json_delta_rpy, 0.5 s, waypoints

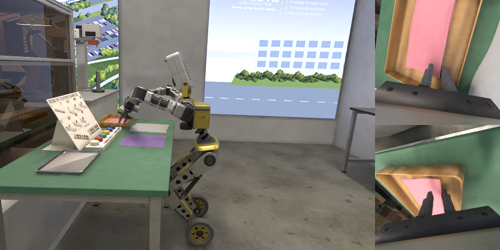R 509 -275 30, 41 30 -86, -90 -2 -44, 22. L 508 -67 31, 43 -29 -85, -90 -1 -44, 22. Base. Camera 101 1837 460, -4 -97 -22, -100 3 5

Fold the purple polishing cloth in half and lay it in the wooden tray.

{"right": {"position": {"x": -43.7, "y": 11.0, "z": 70.3}, "rotation": {"roll": -0.1, "pitch": 7.1, "yaw": -0.1}, "grip": 0.28}, "left": {"position": {"x": -45.0, "y": 10.9, "z": 68.3}, "rotation": {"roll": 0.1, "pitch": 6.9, "yaw": 0.1}, "grip": 0.29}, "base": {"forward": -0.1, "left": 0.0, "turn_left": 0.0}}
